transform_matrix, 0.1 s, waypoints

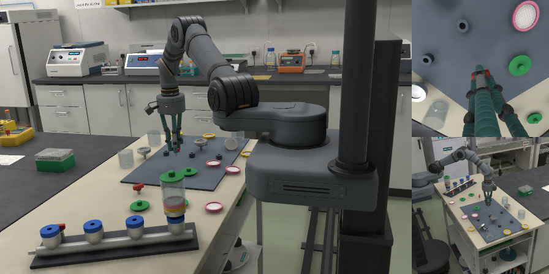R 530 -328 78, 1 0 -100, -100 -4 -1, 19. Base. Camera -24 944 564, 30 -90 -31, -95 -30 -6
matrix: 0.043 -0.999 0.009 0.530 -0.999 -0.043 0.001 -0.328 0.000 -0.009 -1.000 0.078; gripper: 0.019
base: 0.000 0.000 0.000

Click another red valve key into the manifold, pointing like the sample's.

matrix: 0.043 -0.999 0.006 0.530 -0.999 -0.043 0.003 -0.324 -0.003 -0.006 -1.000 0.080; gripper: 0.010
